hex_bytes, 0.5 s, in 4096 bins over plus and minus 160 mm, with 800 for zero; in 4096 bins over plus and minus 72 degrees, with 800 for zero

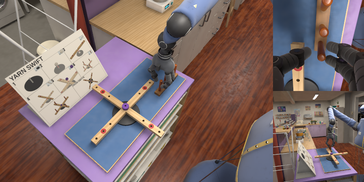R 124 803 643, 0 100 0, 79 0 -61, 28, tips 0 -26 176, 15 24 178, -15 25 178. Camera 908, 0 81 59, 100 0 0

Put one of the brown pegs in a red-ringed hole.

800800800800800800E3B80084D7FF8007A67FF8007AB7FF
